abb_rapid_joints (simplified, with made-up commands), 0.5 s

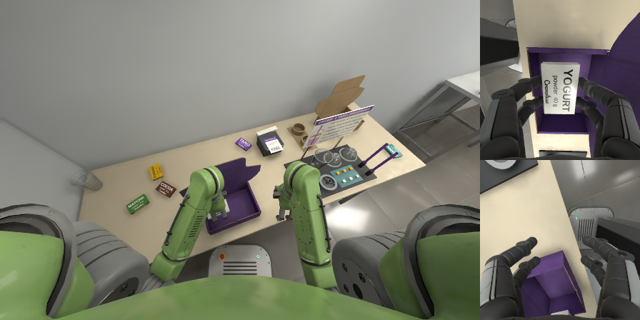R joints -8 -59 72 103 115 154 -57, 298 -167 141, 0 0 -100, -100 0 0, 70, tips 18 -43 147, 18 43 147, -18 43 147, -18 -43 147. L joints -27 -49 63 104 109 160 -24, 290 92 130, 0 0 -100, 94 35 0, 50, tips 18 33 146, 18 -33 146, -18 -33 146, -18 33 146. Torso joints 753. Base. Head 0 57. Camera 101 0 786, 54 0 -84, 0 -100 0
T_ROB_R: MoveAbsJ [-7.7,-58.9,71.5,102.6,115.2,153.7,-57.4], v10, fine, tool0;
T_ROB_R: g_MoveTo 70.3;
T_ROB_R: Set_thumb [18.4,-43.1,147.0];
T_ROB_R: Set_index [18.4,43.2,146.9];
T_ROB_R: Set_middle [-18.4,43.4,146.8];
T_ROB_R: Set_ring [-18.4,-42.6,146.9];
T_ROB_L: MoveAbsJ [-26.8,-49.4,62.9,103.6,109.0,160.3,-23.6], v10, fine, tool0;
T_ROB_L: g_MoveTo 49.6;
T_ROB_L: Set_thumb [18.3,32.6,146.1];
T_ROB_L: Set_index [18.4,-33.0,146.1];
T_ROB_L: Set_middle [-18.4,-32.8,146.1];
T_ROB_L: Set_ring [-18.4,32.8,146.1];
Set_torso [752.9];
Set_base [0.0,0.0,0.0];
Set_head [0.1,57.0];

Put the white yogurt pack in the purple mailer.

T_ROB_R: MoveAbsJ [-7.7,-59.9,73.2,102.1,114.4,154.6,-58.1], v20, fine, tool0;
T_ROB_R: g_MoveTo 70.2;
T_ROB_R: Set_thumb [18.4,-43.8,147.1];
T_ROB_R: Set_index [18.4,43.3,146.8];
T_ROB_R: Set_middle [-18.4,43.5,146.7];
T_ROB_R: Set_ring [-18.4,-42.8,146.9];
T_ROB_L: MoveAbsJ [-25.4,-45.0,53.8,101.9,122.9,143.9,-10.9], v150, fine, tool0;
T_ROB_L: g_MoveTo 34.7;
T_ROB_L: Set_thumb [18.3,25.0,144.4];
T_ROB_L: Set_index [18.4,-21.0,143.6];
T_ROB_L: Set_middle [-18.4,-20.8,144.0];
T_ROB_L: Set_ring [-18.4,20.8,143.6];
Set_torso [747.9];
Set_base [0.1,-0.1,0.0];
